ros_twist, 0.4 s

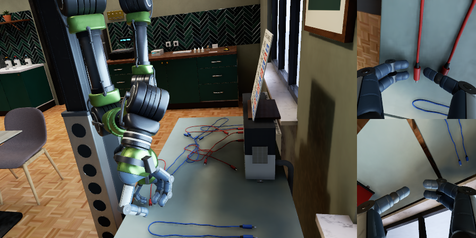R 318 -537 298, 15 -6 -99, 47 88 2, 24, tips 0 -21 129, 12 20 130, -12 20 131. L 144 -163 3, -2 -13 -99, 97 25 -6, 26, tips 0 21 129, 12 -23 133, -12 -21 131. Base. Camera 512 -962 679, -24 90 -36, 97 21 -11

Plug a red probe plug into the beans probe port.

right_twist: {linear: {x: 0.000, y: 0.000, z: 0.000}, angular: {x: 0.00, y: 0.00, z: 0.00}}
right_gripper: {position: 0.025}
right_thumb: {thumb_x: 0.000, thumb_y: 0.000, thumb_z: 0.000}
right_index: {index_x: 0.000, index_y: 0.000, index_z: 0.000}
right_middle: {middle_x: 0.000, middle_y: 0.000, middle_z: 0.000}
left_twist: {linear: {x: 0.000, y: 0.000, z: 0.000}, angular: {x: 0.00, y: 0.00, z: 0.00}}
left_gripper: {position: 0.017}
left_thumb: {thumb_x: 0.000, thumb_y: -0.050, thumb_z: -0.014}
left_index: {index_x: 0.000, index_y: 0.023, index_z: -0.006}
left_middle: {middle_x: 0.000, middle_y: 0.013, middle_z: -0.001}
cmd_vel: {linear: {x: 0.000, y: 0.000}, angular: {z: 0.000}}
